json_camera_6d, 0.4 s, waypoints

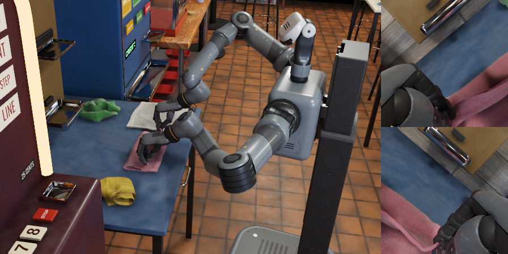R -121 -1 1832, -28 82 50, -95 -31 -2, 0, tips 16 41 123, 24 51 125, 6 44 123, -13 48 121. L -155 110 1641, -27 83 49, 95 30 2, 0, tips 14 -45 123, 24 -49 124, 6 -53 127, -13 -47 121. Base. Camera 1705, 3 -88 -48
{"right": {"position": [-0.121, -0.001, 1.832], "rotation": [-0.136, 0.479, -0.867, -0.952, -0.306, -0.020], "gripper": 0.000, "thumb": [0.016, 0.041, 0.123], "index": [0.024, 0.051, 0.125], "middle": [0.006, 0.044, 0.123], "ring": [-0.013, 0.048, 0.121]}, "left": {"position": [-0.155, 0.110, 1.641], "rotation": [0.132, -0.468, 0.874, 0.953, 0.303, 0.018], "gripper": 0.000, "thumb": [0.014, -0.045, 0.123], "index": [0.024, -0.049, 0.124], "middle": [0.006, -0.053, 0.127], "ring": [-0.013, -0.047, 0.121]}, "base": [0.000, 0.000, 0.000]}

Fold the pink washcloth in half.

{"right": {"position": [-0.116, 0.007, 1.835], "rotation": [-0.136, 0.474, -0.870, -0.942, -0.333, -0.034], "gripper": 0.000, "thumb": [0.022, 0.073, 0.107], "index": [0.022, 0.029, 0.114], "middle": [0.006, 0.037, 0.119], "ring": [-0.013, 0.048, 0.121]}, "left": {"position": [-0.149, 0.119, 1.646], "rotation": [0.140, -0.459, 0.877, 0.944, 0.329, 0.022], "gripper": 0.000, "thumb": [0.021, -0.077, 0.106], "index": [0.023, -0.032, 0.115], "middle": [0.006, -0.038, 0.119], "ring": [-0.012, -0.048, 0.121]}, "base": [0.000, 0.000, 0.000]}
